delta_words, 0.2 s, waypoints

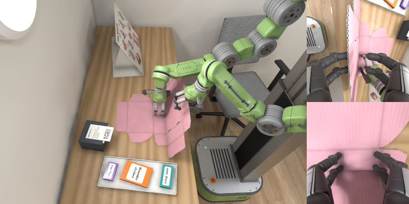R 75 958 719, 0 100 0, -3 0 100, 76, tips 18 -46 147, 18 46 147, -18 46 147, -18 -46 147. L 178 802 601, -32 95 -1, -95 -32 -3, 35, tips 18 26 130, 18 -26 131, -18 -26 131, -18 26 131. Base. Camera 976, 4 79 62, 100 -5 0

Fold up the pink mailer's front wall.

R right 2 down 12 away 1 tipaway 0i500500500m500499500r500497501 L left 37 up 13 near 1 tipright 2 close 1i500502499m500501499r500500500 B500500500
